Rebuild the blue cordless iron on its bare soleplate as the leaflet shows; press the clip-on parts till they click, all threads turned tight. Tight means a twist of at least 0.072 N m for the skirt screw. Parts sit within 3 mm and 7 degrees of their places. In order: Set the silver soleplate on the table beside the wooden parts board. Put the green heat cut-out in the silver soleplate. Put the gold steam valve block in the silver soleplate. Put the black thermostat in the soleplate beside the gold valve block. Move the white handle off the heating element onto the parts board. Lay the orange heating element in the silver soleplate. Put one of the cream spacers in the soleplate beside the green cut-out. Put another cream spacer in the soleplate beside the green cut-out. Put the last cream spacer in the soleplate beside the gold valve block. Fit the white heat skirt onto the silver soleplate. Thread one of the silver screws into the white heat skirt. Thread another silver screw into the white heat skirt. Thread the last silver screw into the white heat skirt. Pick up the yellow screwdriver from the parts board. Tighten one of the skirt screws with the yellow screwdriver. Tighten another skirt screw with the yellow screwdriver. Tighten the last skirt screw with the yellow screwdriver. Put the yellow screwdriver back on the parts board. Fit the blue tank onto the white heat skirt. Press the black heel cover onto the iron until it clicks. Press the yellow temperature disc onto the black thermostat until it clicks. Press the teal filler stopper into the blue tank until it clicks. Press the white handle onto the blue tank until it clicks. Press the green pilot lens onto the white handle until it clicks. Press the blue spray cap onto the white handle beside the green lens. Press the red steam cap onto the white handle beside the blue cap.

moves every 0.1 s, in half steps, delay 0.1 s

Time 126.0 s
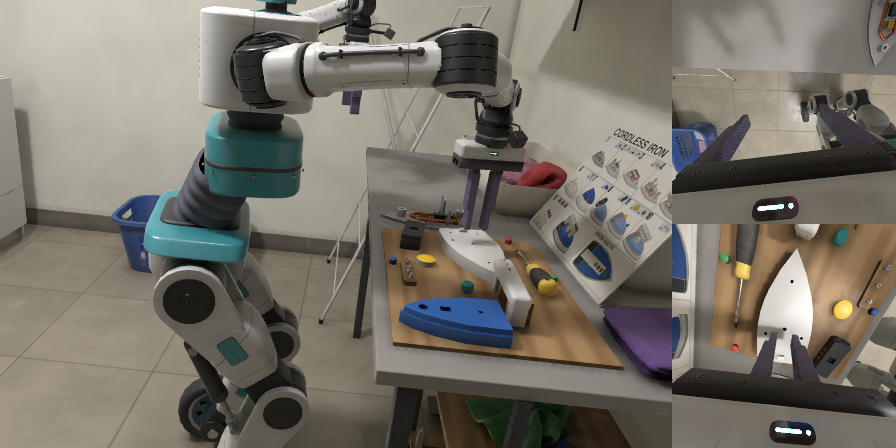C521 R582599514500600500401500488025e548514449 L516564632500600500515500401128e458523672

R500500500500500500540
R500500500500500500540
R500500500500500500540
R500500500500500500540
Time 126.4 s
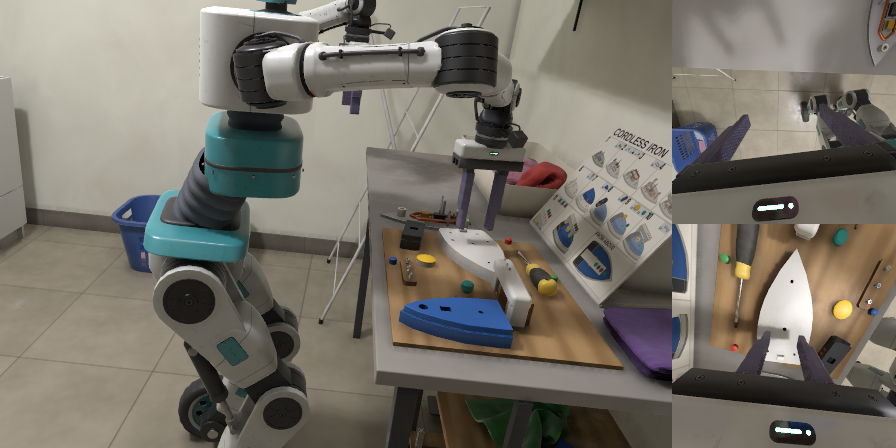C521 R582599514500600500401500488049e548514449 L516564632500600500515500401128e458523672

R500500500500500500540
R500500500500500500536
hold
hold
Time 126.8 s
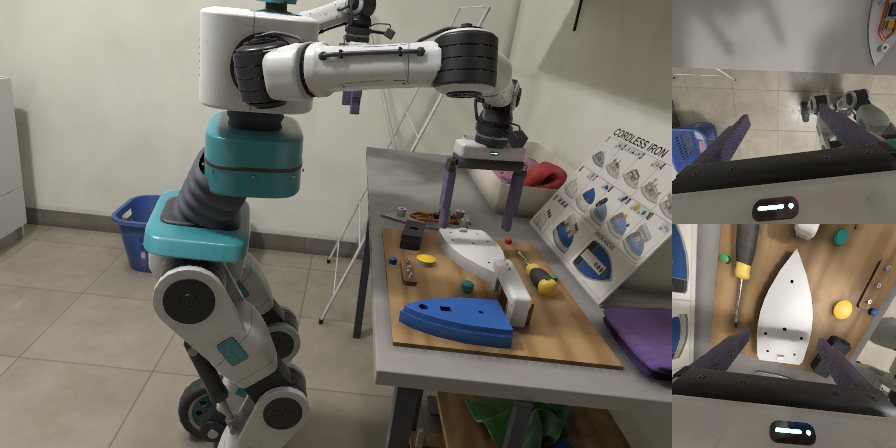C521 R582599514500600500401500488124e548514449 L516564632500600500515500401128e458523672

hold
R500502500
R500520500
R500540500
R500544500
R499540502
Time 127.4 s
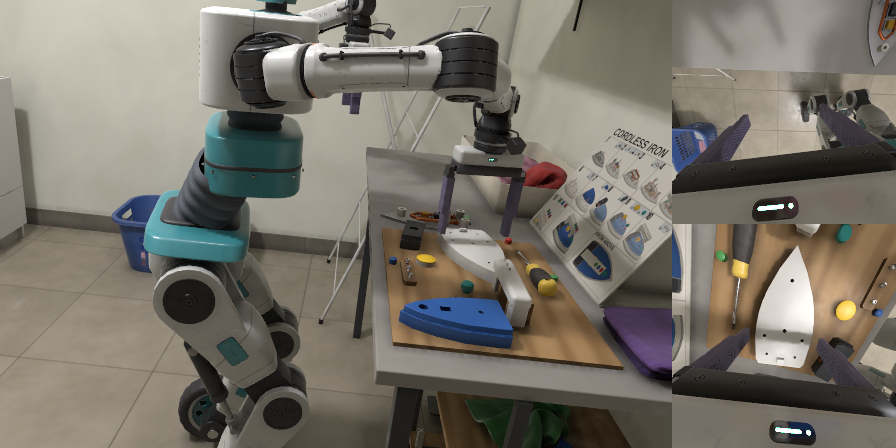C521 R582602514500600500401500488124e548516449 L516564632500600500515500401128e458523672

R502530501
R500522500
R500512500
hold
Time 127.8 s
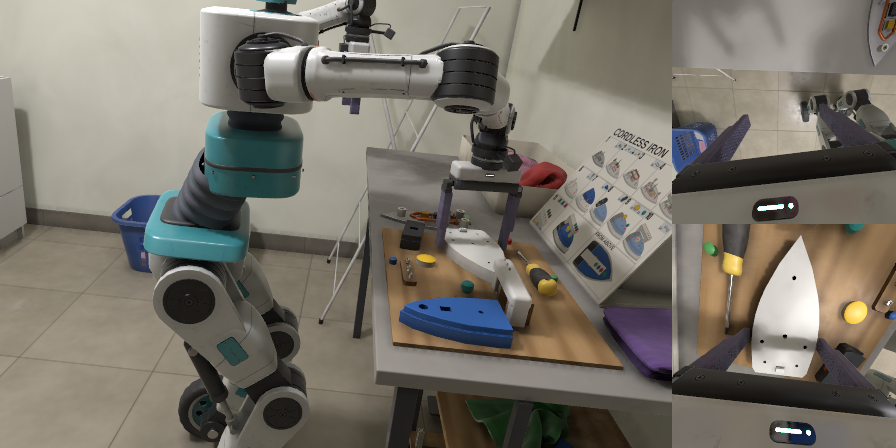C521 R582609514500600500401500488124e549520450 L516564632500600500515500401128e458523672

hold
R500500500500500500460
R500500500500500500460
R500500500500500500460
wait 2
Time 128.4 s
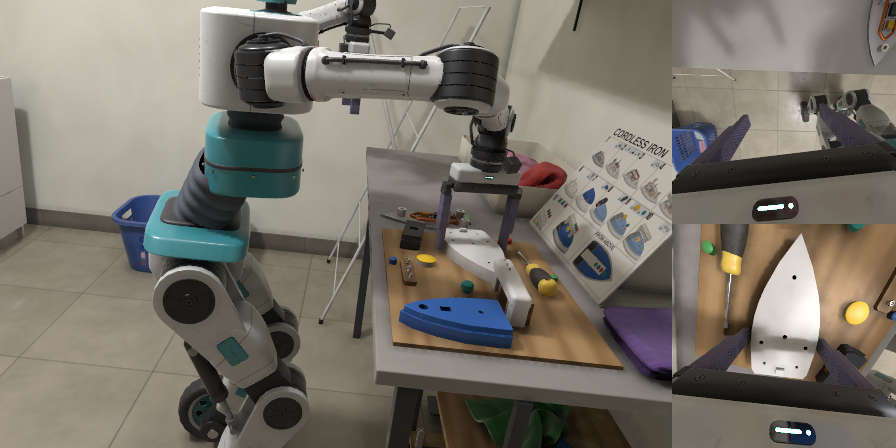C521 R582611514500600500401500488124e549520450 L516564632500600500515500401128e458523672

R500500500500500500490
R500500500500500500490
R500500500500500500490
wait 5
R500470500
R500436500
R499410502500504500500
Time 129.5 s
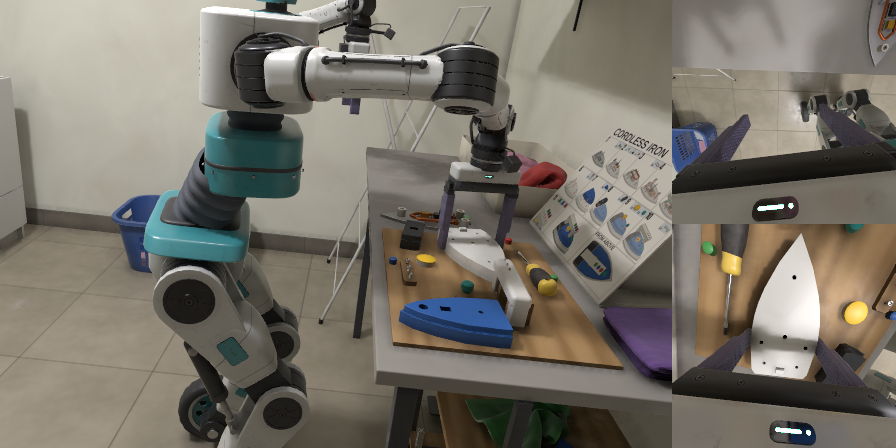C521 R582608514500600500401500488111e549519450 L516564632500600500515500401128e458523672

R496404505499514502500
R490424512499538502500e492456504
R483454517500558500500e496464512
R482478519500566500500e499476514
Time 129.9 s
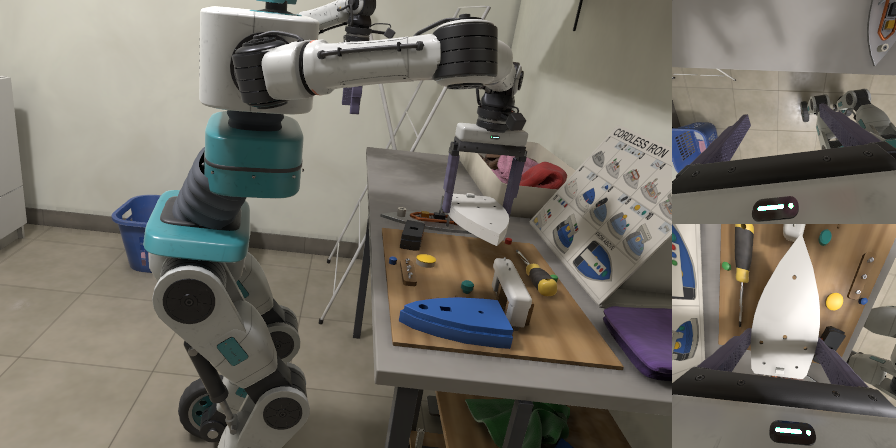C521 R581591515500600500400500496111e547510449 L516564632500600500515500401128e458523672

R482492519500568500500
R482500522500570500500
R482500522500570500500
R481500521500568500500
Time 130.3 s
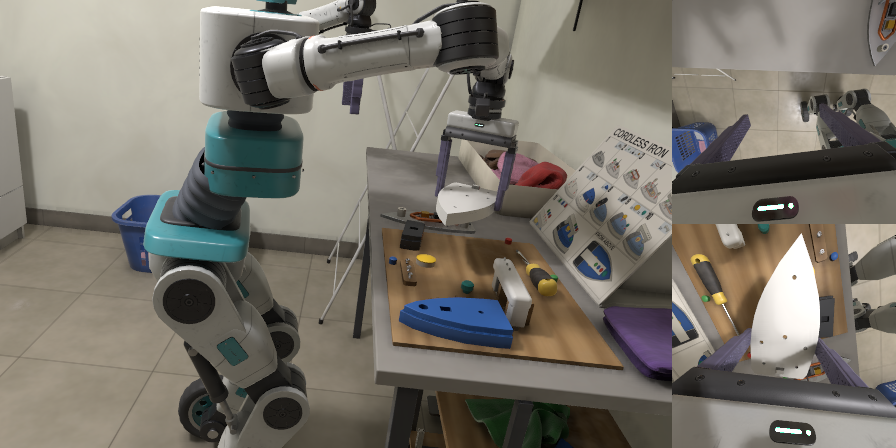C521 R577587520500600500414500552111e547506452 L516564632500600500515500401128e458523672

R481500521500568500500
R482500519500570500500
R484500520500570500500e499482517
R484502520500568500500e499482520
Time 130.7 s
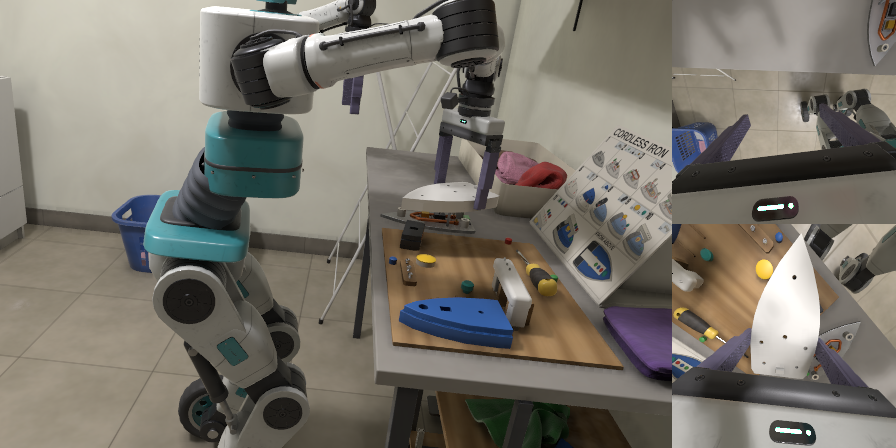C521 R573587524500600500447500585111e547504456 L516564632500600500515500401128e458523672

R482508519500564500500e501488518
R486524514500548500500e503500515
R492536509500530500500
R497528503500514500500
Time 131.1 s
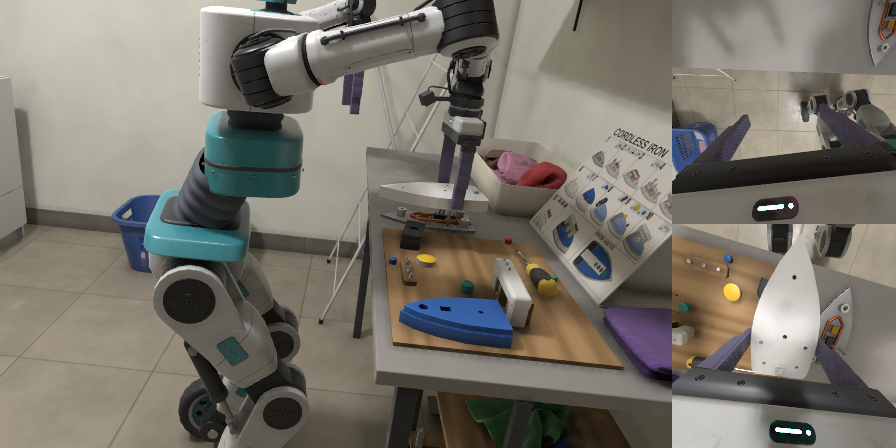C521 R569590528500600499497501600111e547502460 L516564632500600500515500401128e458523672

hold
hold
hold
R506500525
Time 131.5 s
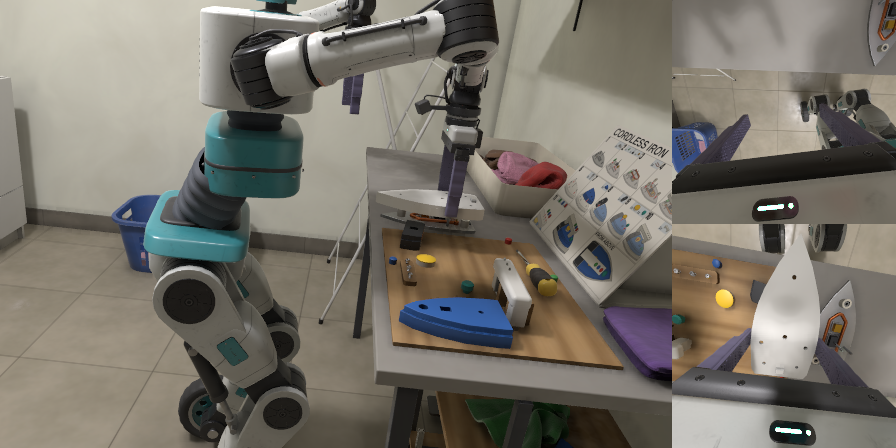C521 R569593529500600499503501600111e548503460 L516564632500600500515500401128e458523672

R511500550500502500500
R513500567
R515498574
R517498575
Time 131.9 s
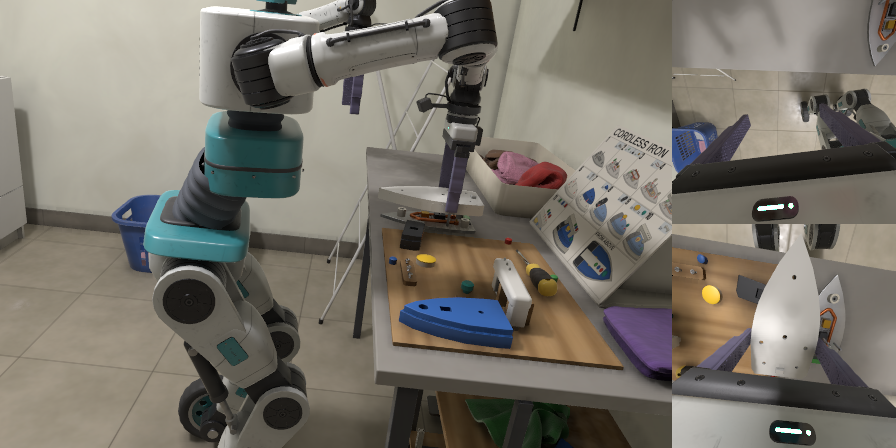C521 R571593538500600499504501600111e550504470 L516564632500600500515500401128e458523672

R517500575
R515506571
R514514563
R510524539
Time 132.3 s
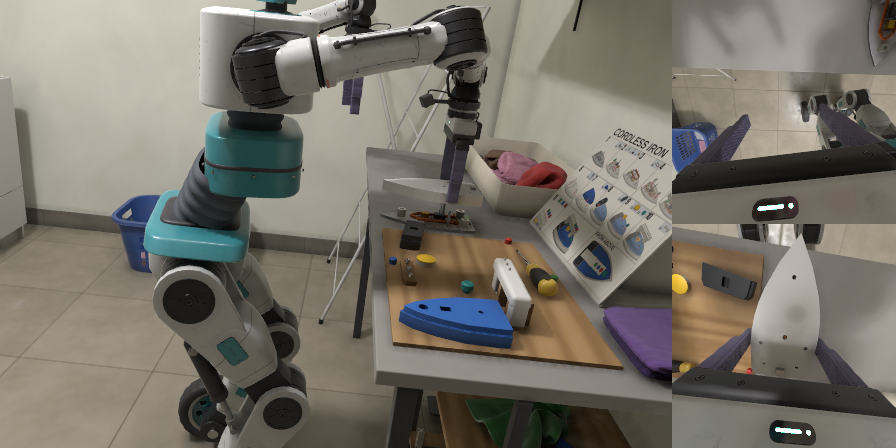C521 R574593552500600499504501600111e550508486 L516564632500600500515500401128e458523672

R504530514
R502526501
R500520500
hold
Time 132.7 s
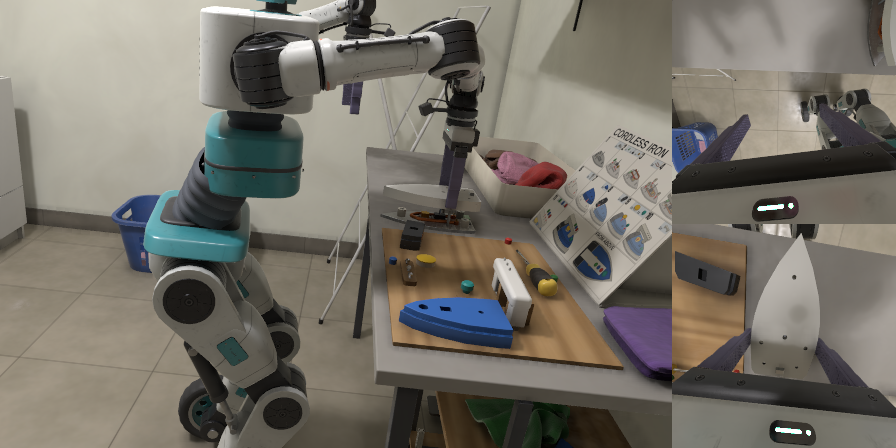C521 R576599559500600499504501600111e550513491 L516564632500600500515500401128e458523672

hold
hold
hold
R500514500
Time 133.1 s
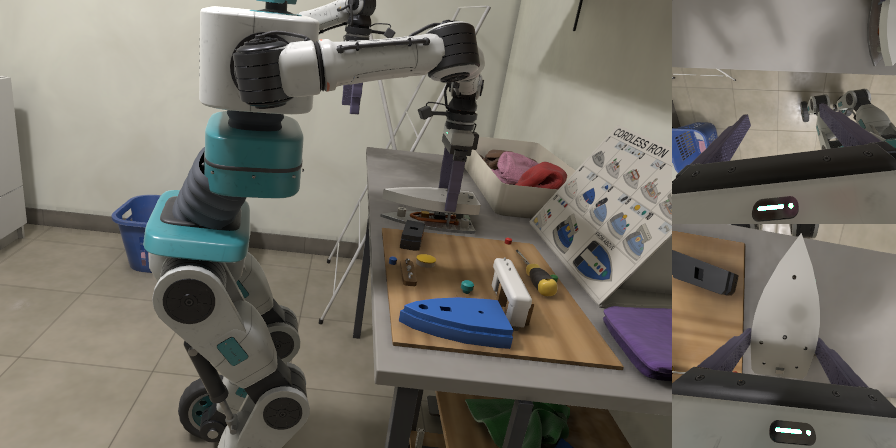C521 R576601559500600500504500600111e551513492 L516564632500600500515500401128e458523672

R500528500
R500528500
R500518500
R500508500
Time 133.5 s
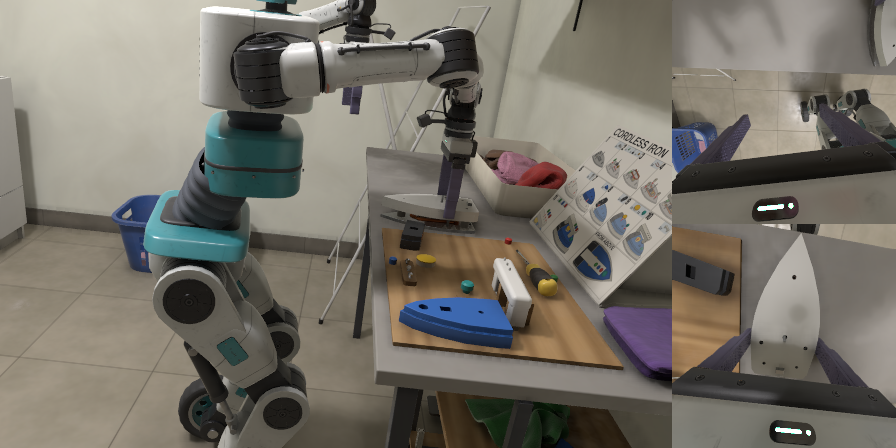C521 R576606559500600499504501600111e551516492 L516564632500600500515500401128e458523672

hold
hold
R500510500
R498522499
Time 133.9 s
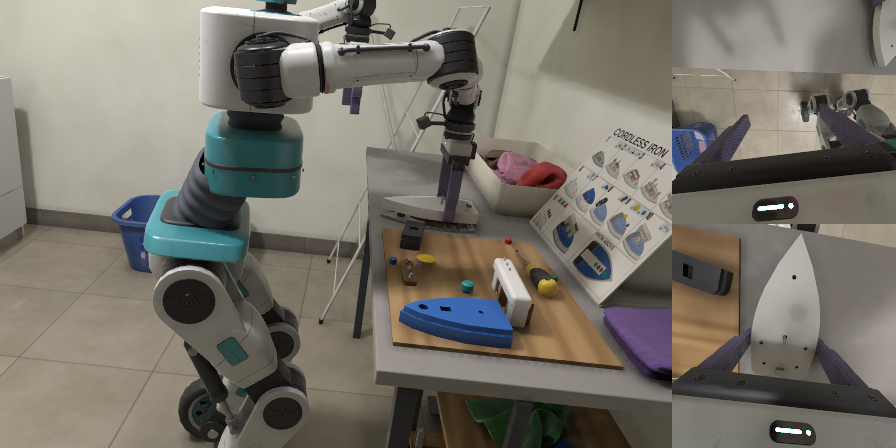C521 R576606559500600499504501600111e551516492 L516564632500600500515500401128e458523672

R498522499
R500514500
R500506500
R500502500
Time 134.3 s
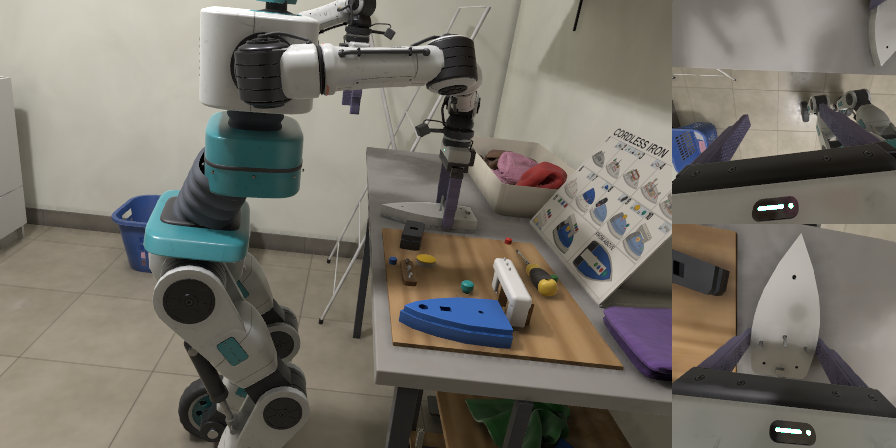C521 R576610559500600500504500600111e551519493 L516564632500600500515500401128e458523672

hold
hold
R500502500500500500510
hold
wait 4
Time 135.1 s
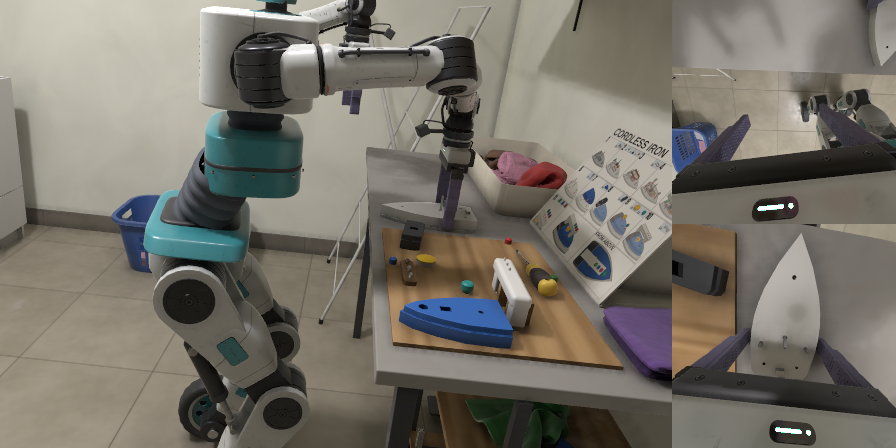C521 R575611559500600500503500600121e551519493 L516564632500600500515500401128e458523672

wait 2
R500470500
R500436497500498500500
R496414492500488500500
R491412480499474502500e494448472
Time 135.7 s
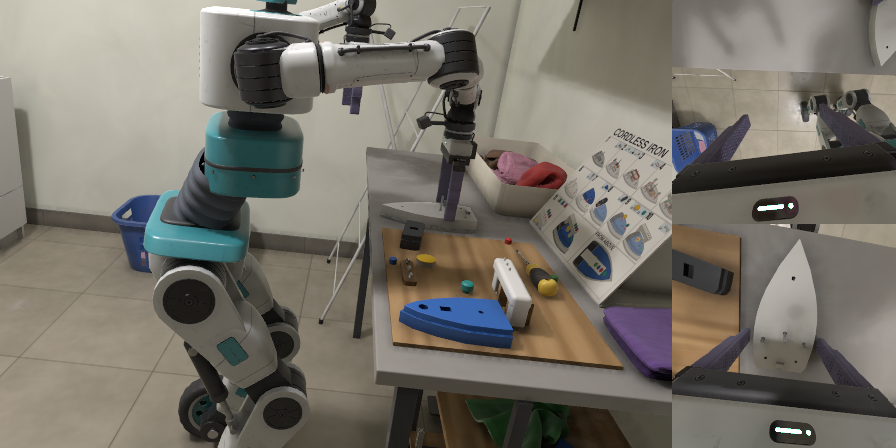C521 R576604559500600500503500600121e551515491 L516564632500600500515500401128e458523672

R486438463499456502500e497458456
R479470450500438500500
R477492446500430500500
R477498443499430502500
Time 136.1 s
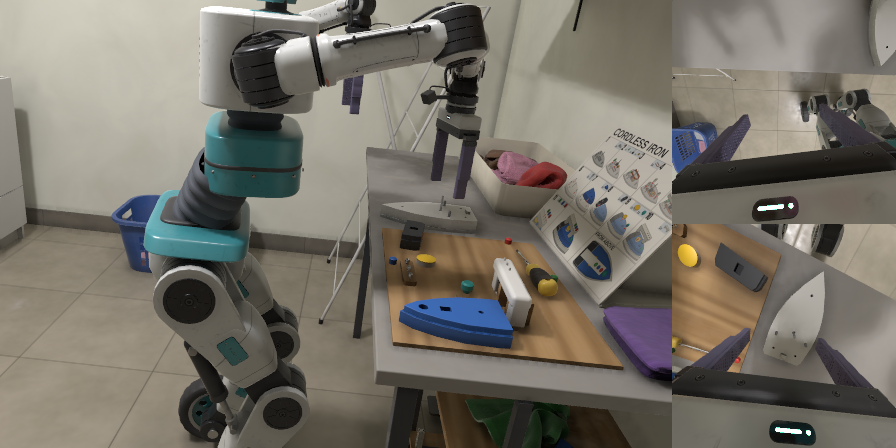C521 R573591553501600500477500597121e550506482 L516564632500600500515500401128e458523672

R477500443499430502500
R475500444499428502500
R477500446499428502500
R478500444499430502500
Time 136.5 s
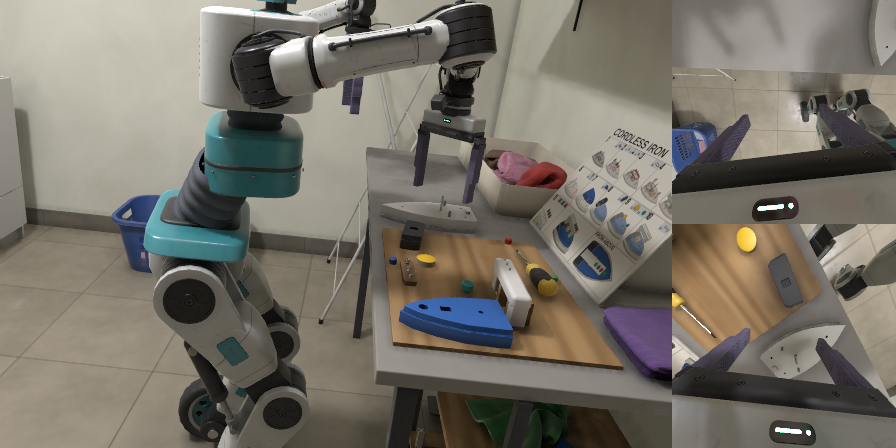C521 R568590541501600500430501572121e550506468 L516564632500600500515500401128e458523672

R477502443499430502500e488500442
R477502443499430502500
R477500443500430500500
R475500444500430500500
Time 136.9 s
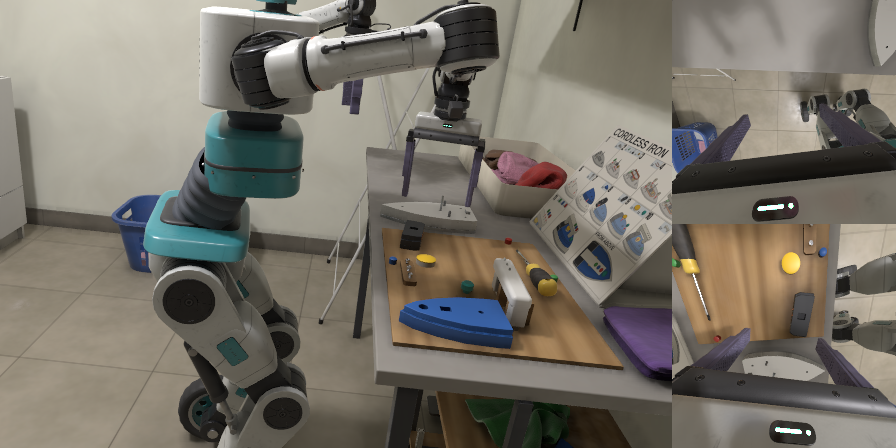C521 R562590527501600500402501518121e548507454 L516564632500600500515500401128e458523672

R475500444499430502500
R477500443497428500500
R477500443499428502500e473502445
R477500443499430502500
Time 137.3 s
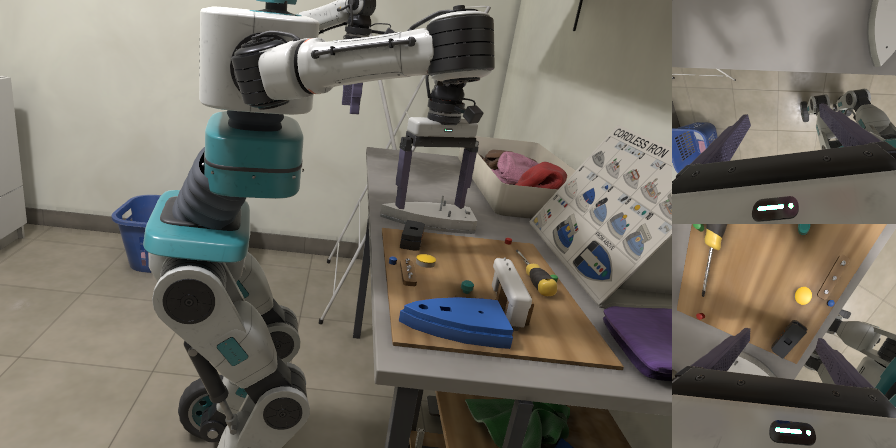C521 R557590514501600501407501464121e543509441 L516564632500600500515500401128e458523672

R477500446499430502500
R477500446497430500500
R477500443498430499500
R477504443500428500500
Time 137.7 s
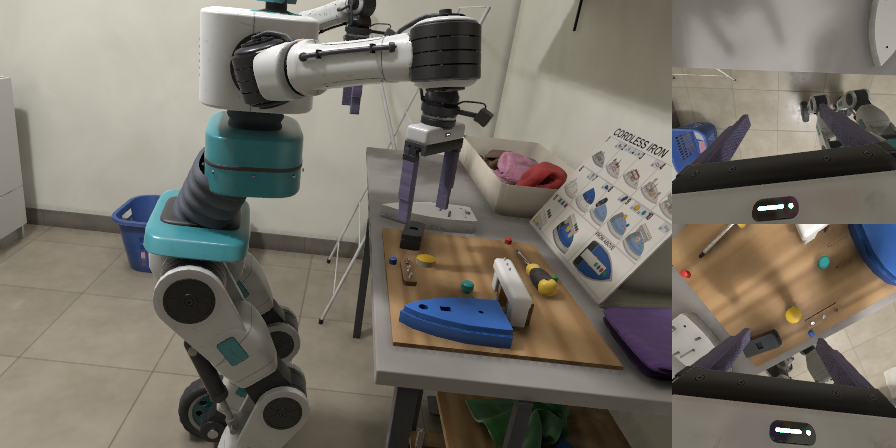C521 R552590503501600501433501426121e536511429 L516564632500600500515500401128e458523672

R477518446499430502500
R479532450499434502500e461520459
R486546463497454500500
R492550481497478500500
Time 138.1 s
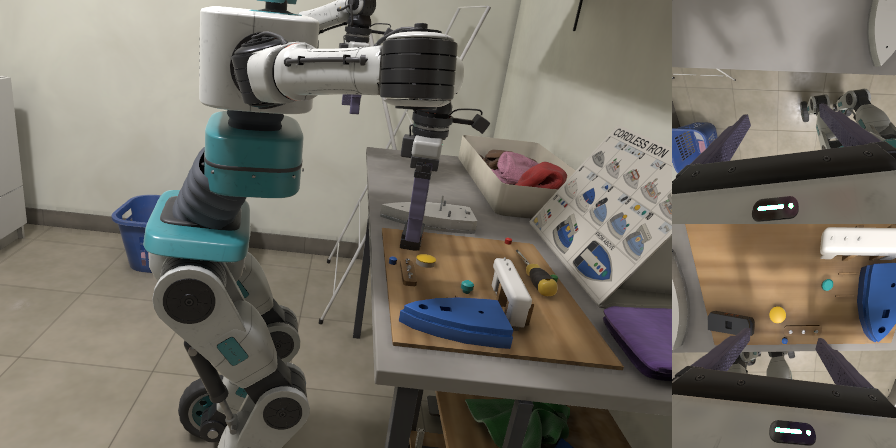C521 R547594490500600501486501401121e526516418 L516564632500600500515500401128e458523672

R496532492499492502500
R501510498
hold
hold
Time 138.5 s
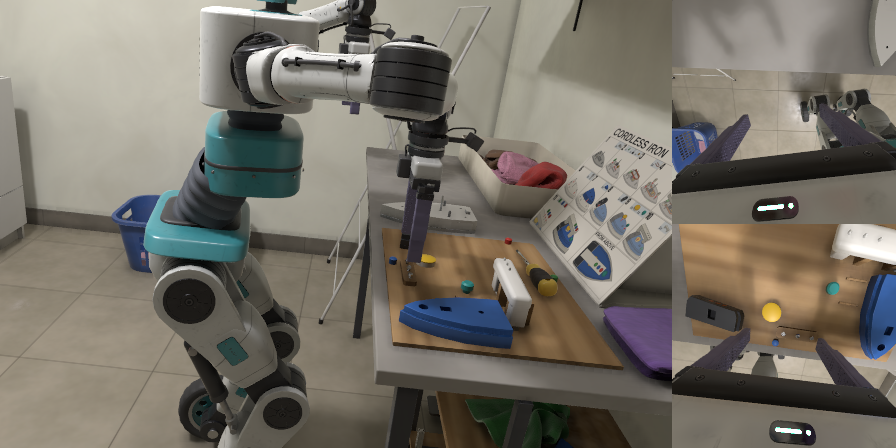C521 R546601487500600500497500400121e525519416 L516564632500600500515500401128e458523672

R500500500498500499460
R500500500498500499460
R500500500500500500460
hold
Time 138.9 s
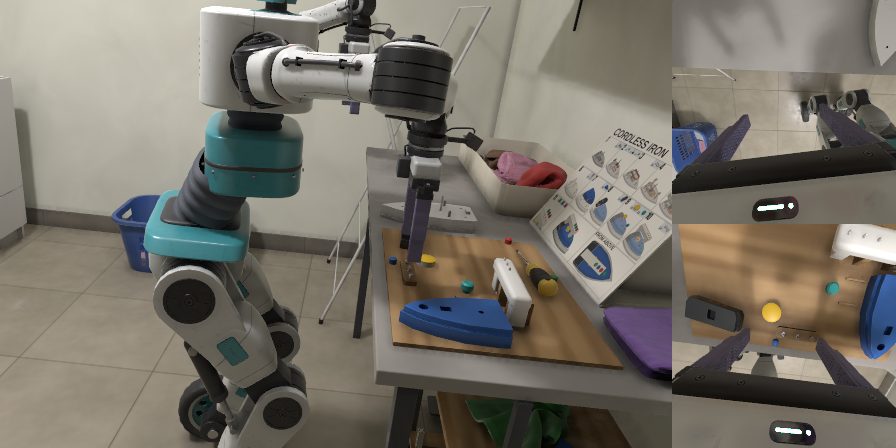C521 R546601487500600500497500400121e526519417 L516564632500600500515500401128e458523672

R500500500500500500460
R499500502500500500460
R499500502500500500460
R500500500500500500460
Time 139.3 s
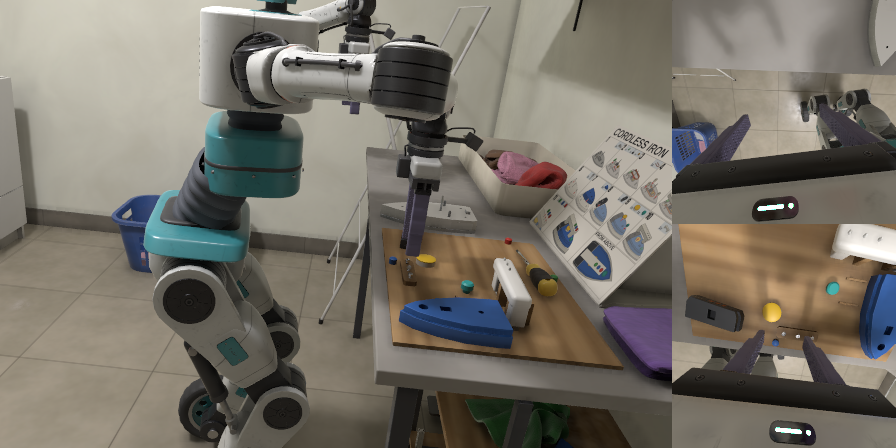C521 R546601487500600500497500400071e526519416 L516564632500600500515500401128e458523672

R500500500500500500471
hold
R500502500
R500518500
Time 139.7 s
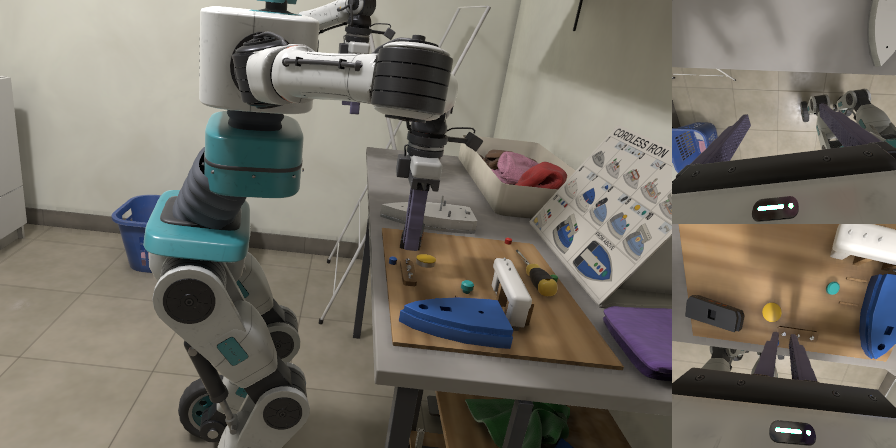C521 R546601488500600500497500400020e526519417 L516564632500600500515500401128e458523672

R499534502
R499536502
R500526500
R500514500
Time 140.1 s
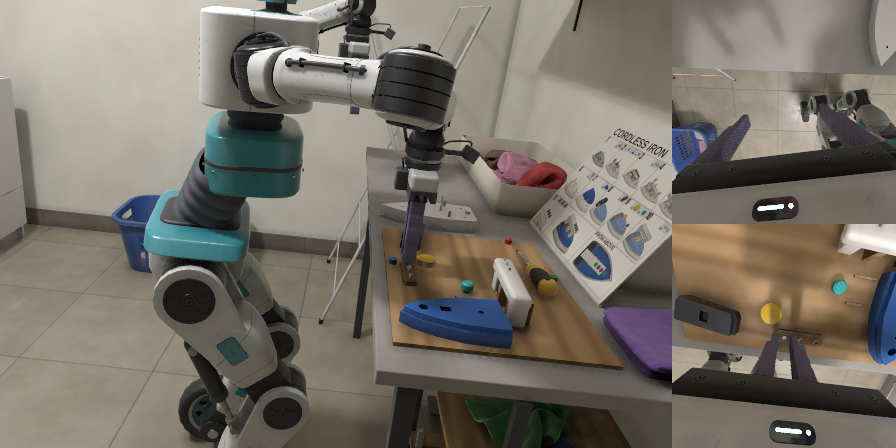C521 R546607488500600500497500400020e527521417 L516564632500600500515500401128e458523672

hold
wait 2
R500498500500500500480
hold
hold
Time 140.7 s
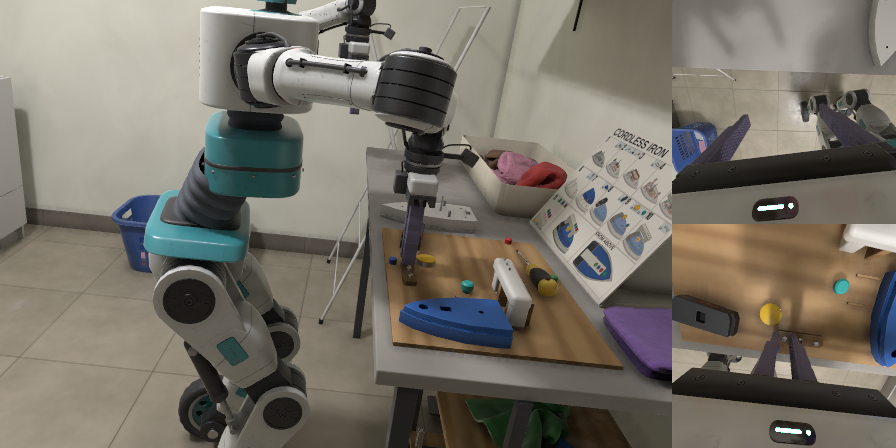C521 R546608488500600500497500400020e527522417 L516564632500600500515500401128e458523672

hold
hold
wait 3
R503470503
R508442512500496500500
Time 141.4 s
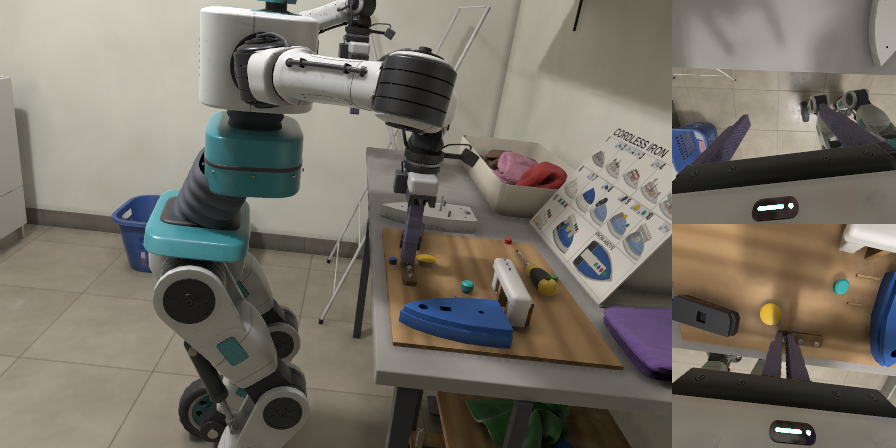C521 R545608488500600500497500400007e527522417 L516564632500600500515500401128e458523672

R522438536500484500500e526464531
R539450563500474500500
R551472580499468502500
R555490588500464500500
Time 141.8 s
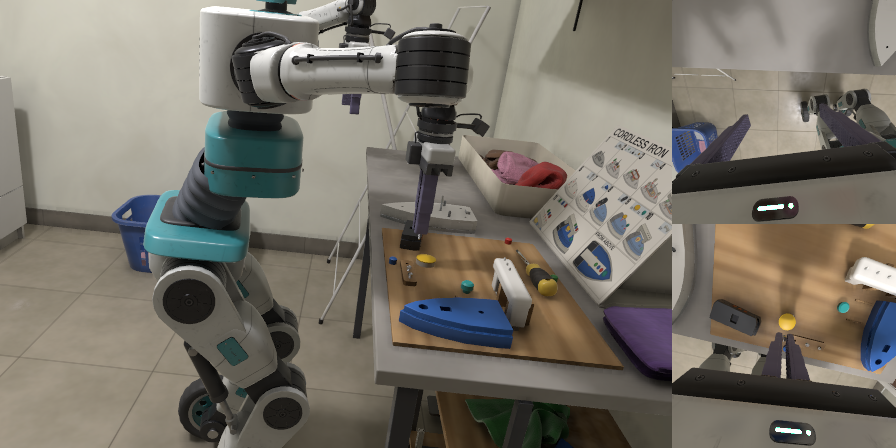C521 R551596495500600500508500400007e532515424 L516564632500600500515500401128e458523672

R557500589501464498500
R558500590501464498500
R558500590501462498500
R558500590501462498500e534504592
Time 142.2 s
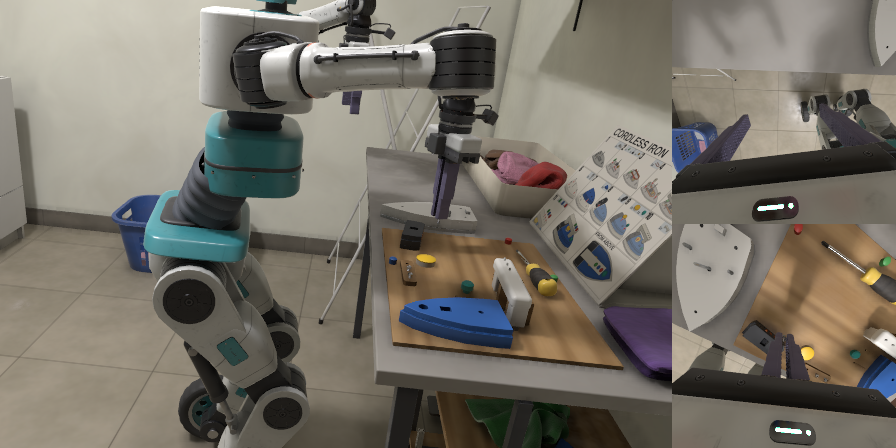C521 R563595515499600499535499406007e546515444 L516564632500600500515500401128e458523672

R559500589503464497500e527502594
R559500589503464497500
R558500588501464498500
R556500584501464498500
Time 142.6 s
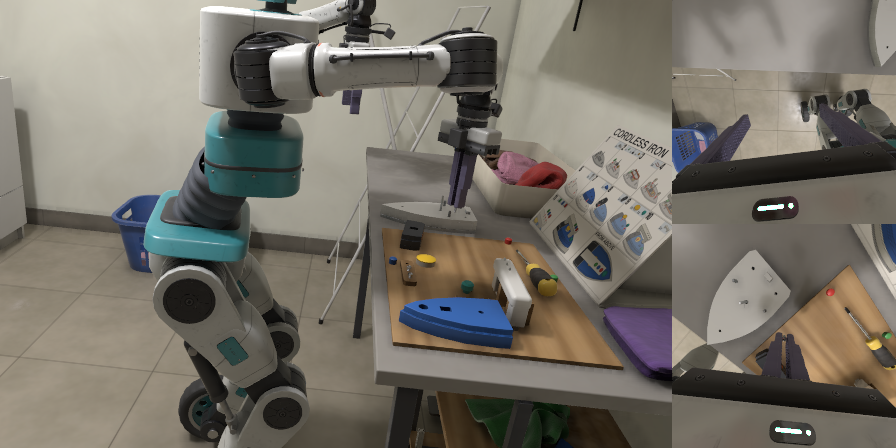C521 R577594537499600499562500422007e552516465 L516564632500600500515500401128e458523672

R549500570501470498500
R537500553501478496500
R520502526501488496500
R508502506
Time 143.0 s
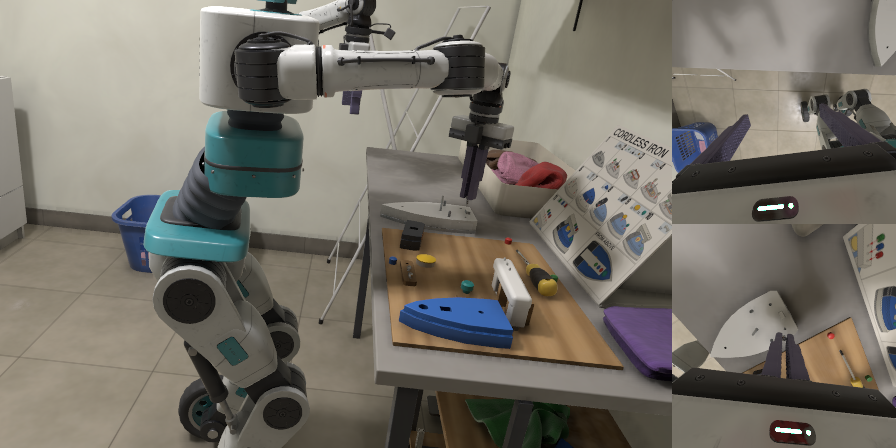C521 R586594551500600500577500436007e553519484 L516564632500600500515500401128e458523672

hold
R501500498
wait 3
R501500498
hold
hold
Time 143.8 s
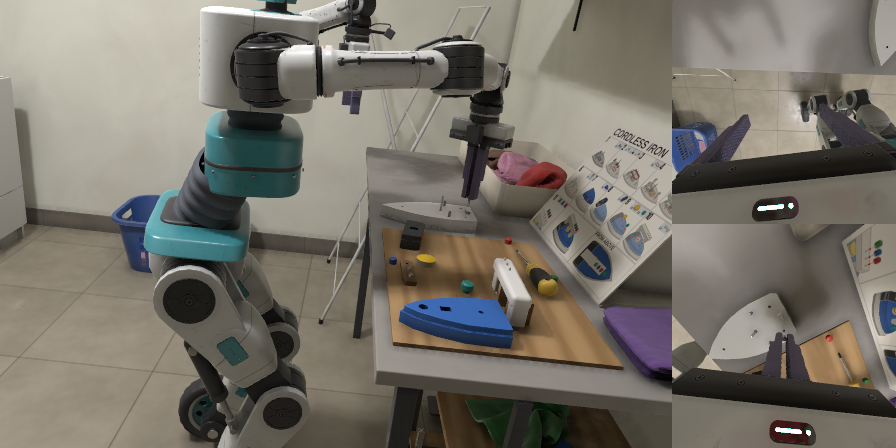C521 R586594551500600500577500436007e553519484 L516564632500600500515500401128e458523672

hold
R500518500502500501500
R502534501504500501500
R503536500
R501528498
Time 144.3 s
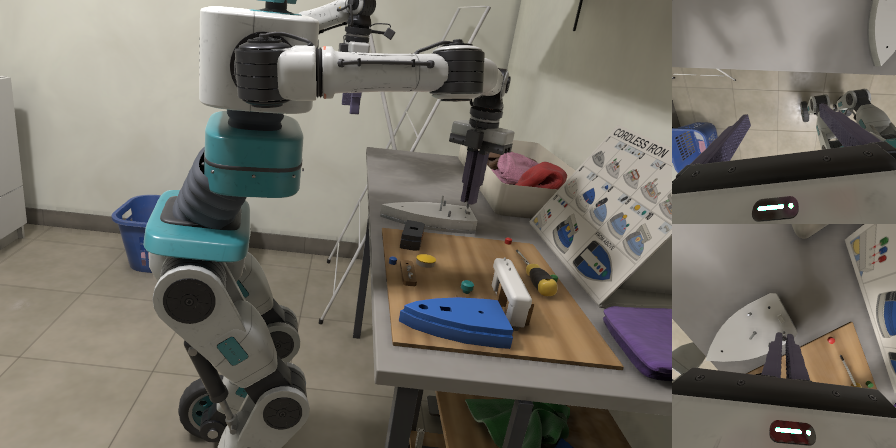C521 R587598551500600501577501436007e553521484 L516564632500600500515500401128e458523672

R498520499
R498514499
R500508500
hold
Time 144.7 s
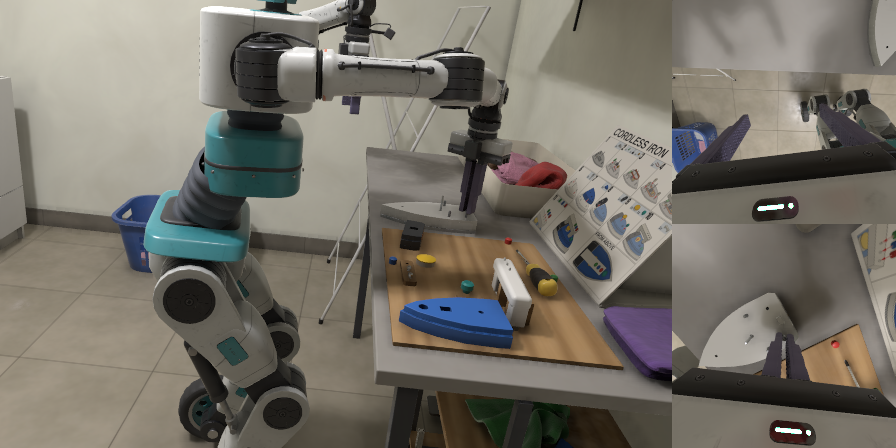C521 R586603551500600502577501436007e553524483 L516564632500600500515500401128e458523672

hold
hold
R500508500
R500514500
R500512500
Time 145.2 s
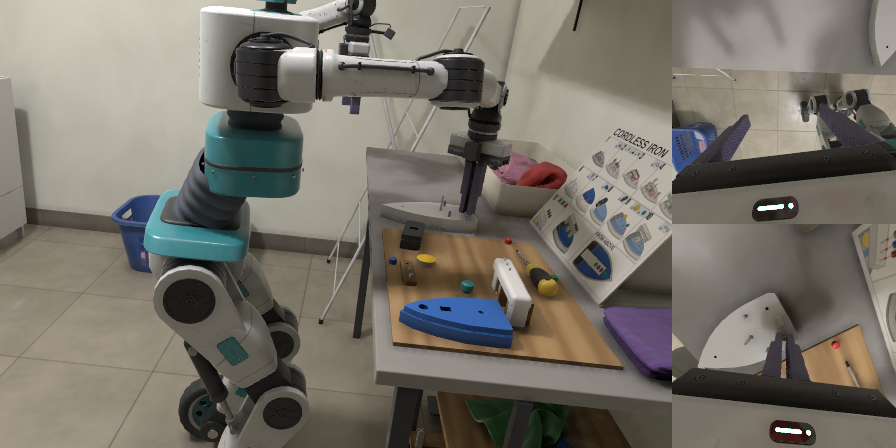C521 R587604551500600502577501436007e553525484 L516564632500600500515500401128e458523672

hold
hold
R502502501500550500500
R502502501500598500500
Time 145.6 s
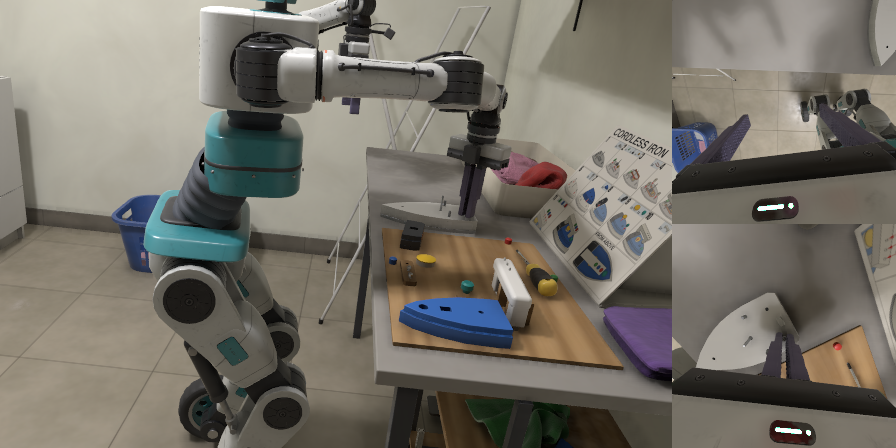C521 R586605551500600502577501436007e553525484 L516564632500600500515500401128e458523672

R502502501498614499500
R500502500498618499500e498484506
R501502498500618500500
R503502500500616500500
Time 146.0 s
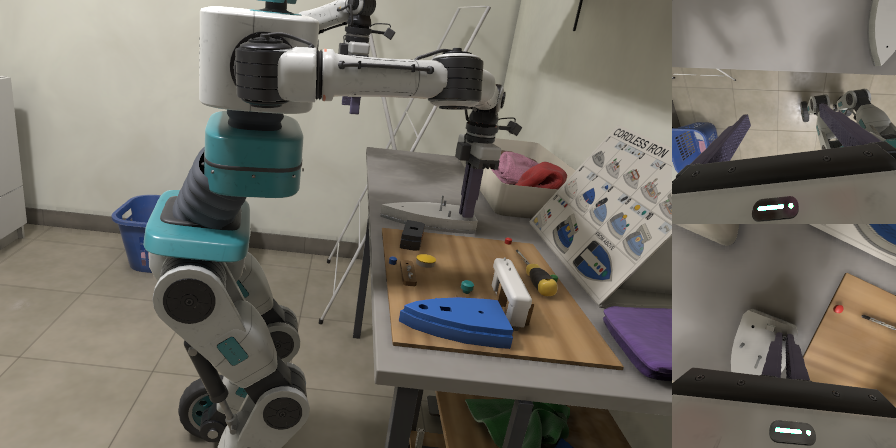C521 R586605551501600501508500400007e553523485 L516564632500600500515500401128e458523672

R503502500500616500500
R503502500501618498500
R501502498500616500500
R501500498500616500500
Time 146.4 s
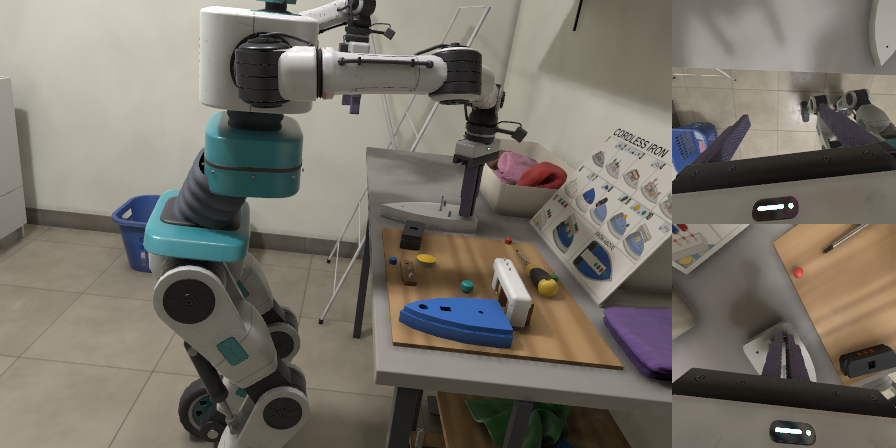C521 R586605551501600500427501431007e553522486 L516564632500600500515500401128e458523672

R501500498498616499500
R501500498498616499500
R501500498500616500500
R501500498500616500500e498488506
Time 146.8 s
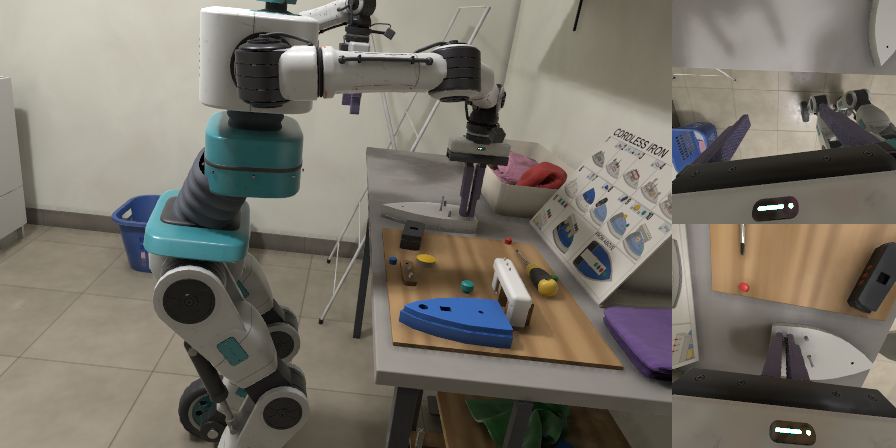C521 R587605551501600498400501501007e552521487 L516564632500600500515500401128e458523672

R500500500500616500500
R500500500498616499500
R500500500498616499500
R500500500500616500500
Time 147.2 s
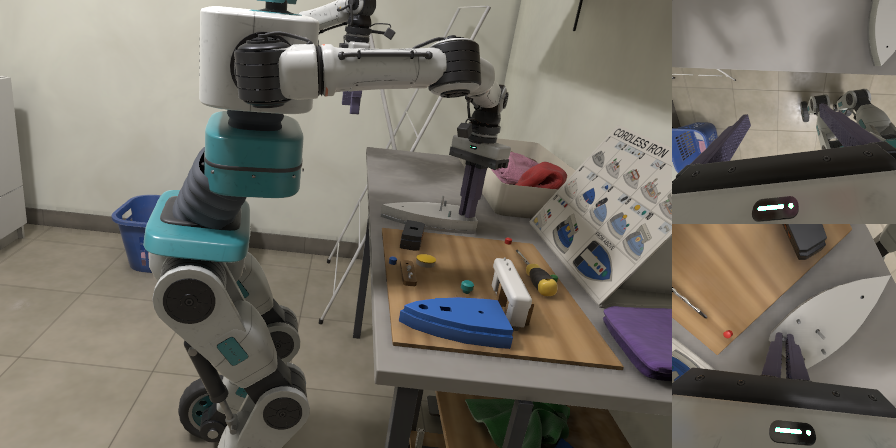C521 R587605551499600498447501585007e552519489 L516564632500600500515500401128e458523672

R500500500500616500500
R500500500500616500500
R500500500500616500500e497484503
R500500500500616500500
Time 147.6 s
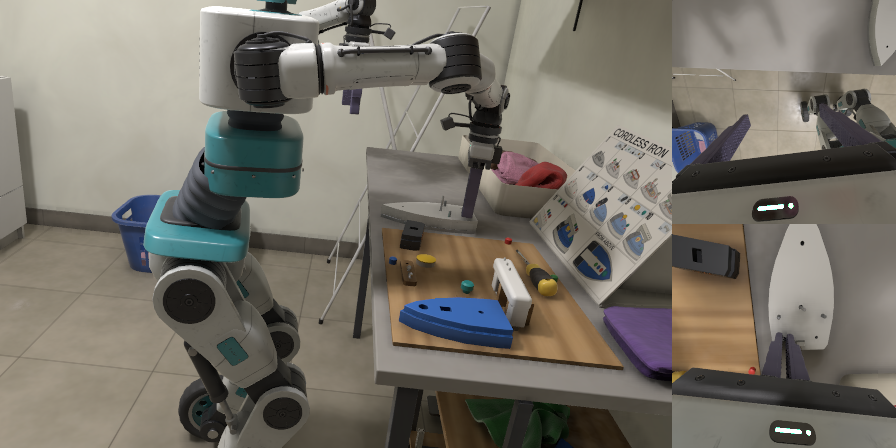C521 R587605551498600500531501595007e552517489 L516564632500600500515500401128e458523672

R500500500498616499500
R500500500498616499500
R499500502500616500500
R499500502500608500500
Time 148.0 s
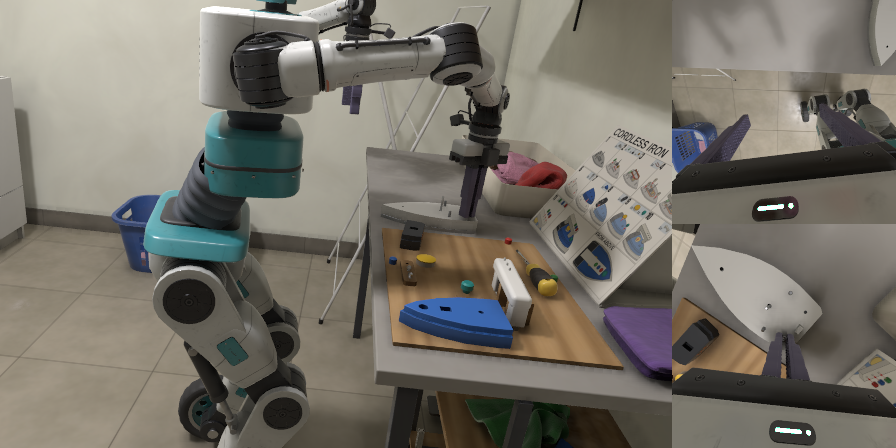C521 R587605551499600501589501546007e551514489 L516564632500600500515500401128e458523672

R502500501500566500500
R500500500500524500500
hold
hold
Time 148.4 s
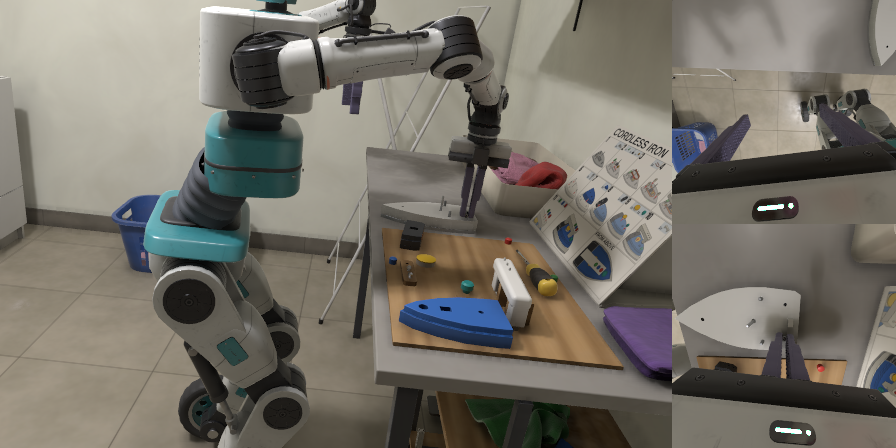C521 R587605551500600501599501485007e551512490 L516564632500600500515500401128e458523672

R502500501500500500510
R502500501500500500506
hold
R500500500
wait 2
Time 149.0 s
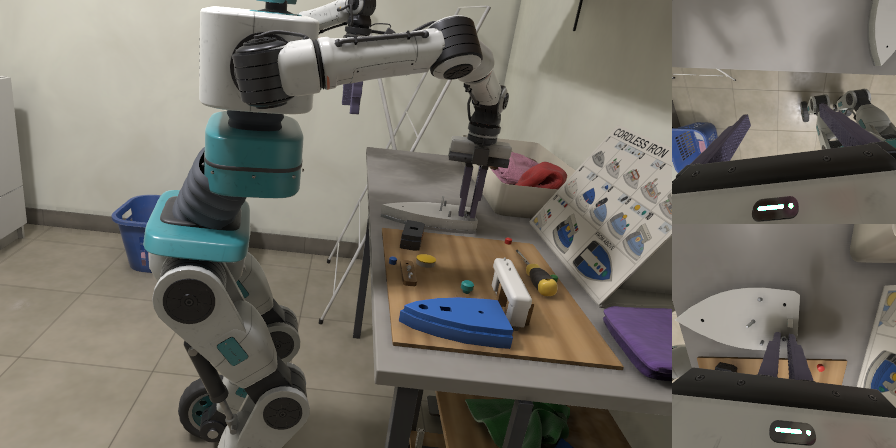C521 R587605551500600501599501484013e551512490 L516564632500600500515500401128e458523672

R500500500500492500500
R500500500500452500500
R500500500500408500500
R501500498498388499500
